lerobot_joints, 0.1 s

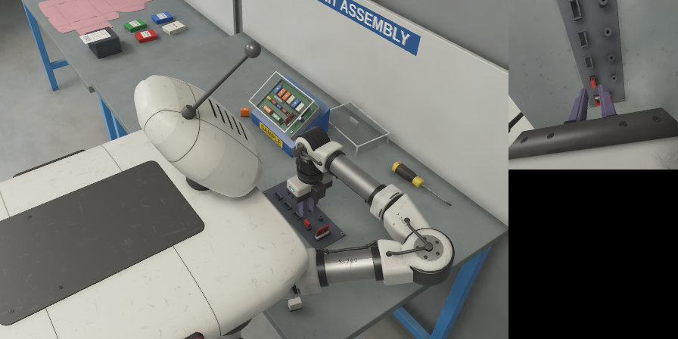R joints 43 101 -74 136 -71 93 5, 523 145 73, 0 0 -100, 100 0 0, 21. Torso joints 554. Base. Camera -74 -536 1044, 39 62 -68, 84 -55 -1
{"j1.pos": 43.0, "j2.pos": 101.1, "j3.pos": -73.6, "j4.pos": 135.7, "j5.pos": -70.6, "j6.pos": 93.4, "j7.pos": 4.8, "grip.pos": 19, "t1.pos": 554.4, "forward.pos": 0.0, "left.pos": 0.0, "turn_left.pos": 0.0}

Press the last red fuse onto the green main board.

{"j1.pos": 43.3, "j2.pos": 100.8, "j3.pos": -74.4, "j4.pos": 136.2, "j5.pos": -71.4, "j6.pos": 93.1, "j7.pos": 4.8, "grip.pos": 19, "t1.pos": 554.5, "forward.pos": -0.1, "left.pos": 0.0, "turn_left.pos": 0.0}
